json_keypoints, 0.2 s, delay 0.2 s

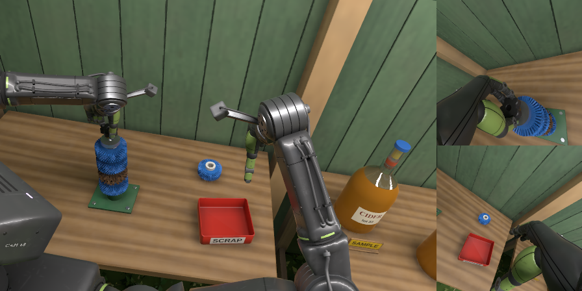R 375 -374 1185, 0 0 -100, 100 0 0, 96, tips 15 -12 123, 21 106 124, 4 106 125, -13 107 122, -28 104 102. L 522 4 1054, 0 -1 -100, -79 -61 1, 24, tips 14 -27 124, 27 -66 126, 4 -66 126, -10 -43 56, -22 -42 51. Base. Camera -165 -291 1674, 75 -1 -66, 12 -98 15
{"right": {"points": [375.7, -374.3, 1305.4, 317.4, -374.1, 1185.6, 433.4, -374.1, 1185.3], "thumb": [14.9, -12.0, 123.1], "index": [21.1, 105.6, 124.2], "middle": [3.9, 106.3, 125.3], "ring": [-12.5, 106.7, 121.6], "little": [-28.2, 104.3, 102.2]}, "left": {"points": [522.6, 5.0, 1174.2, 505.0, -9.3, 1054.4, 539.9, 17.5, 1054.1], "thumb": [14.1, -26.9, 123.8], "index": [27.0, -66.1, 125.8], "middle": [4.2, -66.0, 125.5], "ring": [-10.3, -43.0, 55.5], "little": [-22.0, -42.1, 50.6]}, "base": [0.0, 0.0, 0.000]}

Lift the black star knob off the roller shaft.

{"right": {"points": [375.7, -373.3, 1305.8, 317.5, -373.1, 1185.9, 433.5, -373.1, 1185.7]}, "left": {"points": [523.4, 5.4, 1179.0, 512.6, -5.2, 1059.1, 534.0, 14.5, 1058.9], "thumb": [16.4, -47.4, 118.2], "index": [22.6, -54.2, 122.9], "middle": [6.0, -53.7, 120.5], "ring": [-10.5, -43.3, 55.3], "little": [-21.2, -41.2, 51.2]}, "base": [0.0, -0.1, 0.000]}
